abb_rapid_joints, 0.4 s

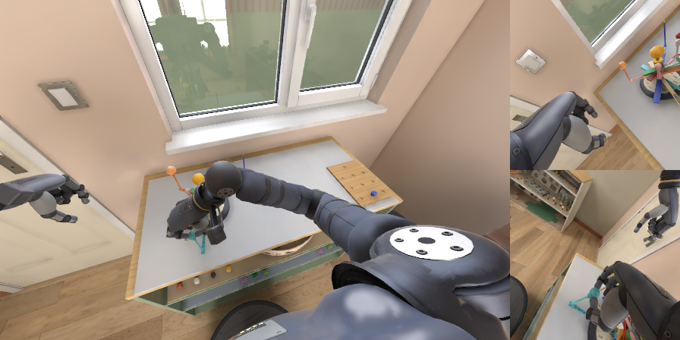R joints 43 20 -51 127 55 -90 5, 366 33 175, 0 2 -100, 28 96 2, 8, tips 17 31 107, 18 62 108, 7 45 63, -10 43 55, -22 41 51. L joints 52 60 -34 122 67 -84 28, 501 252 270, 2 -1 -100, -94 33 -2, 20, tips 15 -22 125, 15 -72 126, 6 -43 74, -10 -40 66, -21 -39 60. Torso joints 712. Base. Head -26 46. Camera 123 -35 625, 63 -30 -72, -43 -90 0
T_ROB_R: MoveAbsJ [42.6,19.7,-50.7,127.1,54.8,-89.6,5.5], vmax, fine, tool0;
T_ROB_R: g_MoveTo 7.6;
T_ROB_R: Set_thumb [16.8,30.7,106.6];
T_ROB_R: Set_index [17.8,61.8,108.0];
T_ROB_R: Set_middle [6.6,44.8,63.0];
T_ROB_R: Set_ring [-9.8,43.3,55.5];
T_ROB_R: Set_little [-22.2,41.5,50.6];
T_ROB_L: MoveAbsJ [52.4,60.4,-34.1,121.9,66.5,-84.1,28.3], vmax, fine, tool0;
T_ROB_L: g_MoveTo 20.1;
T_ROB_L: Set_thumb [14.7,-22.4,124.7];
T_ROB_L: Set_index [15.2,-71.8,126.1];
T_ROB_L: Set_middle [5.9,-43.2,73.6];
T_ROB_L: Set_ring [-9.7,-40.3,65.7];
T_ROB_L: Set_little [-21.1,-39.0,59.5];
Set_torso [712.1];
Set_base [0.0,0.0,0.0];
Set_head [-25.7,45.9];

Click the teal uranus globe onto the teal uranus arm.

T_ROB_R: MoveAbsJ [41.4,19.9,-51.7,127.7,53.3,-88.8,5.6], vmax, fine, tool0;
T_ROB_R: g_MoveTo 0.0;
T_ROB_R: Set_thumb [16.8,36.6,103.5];
T_ROB_R: Set_index [19.3,52.4,103.6];
T_ROB_R: Set_ring [-9.9,43.5,55.4];
T_ROB_R: Set_little [-22.0,41.5,50.5];
T_ROB_L: g_MoveTo 20.2;
T_ROB_L: Set_thumb [14.8,-21.7,124.7];
T_ROB_L: Set_index [15.0,-72.0,126.0];
T_ROB_L: Set_middle [5.8,-43.4,73.9];
T_ROB_L: Set_ring [-9.7,-40.3,65.4];
T_ROB_L: Set_little [-20.8,-38.9,59.5];
Set_head [-25.9,45.9];
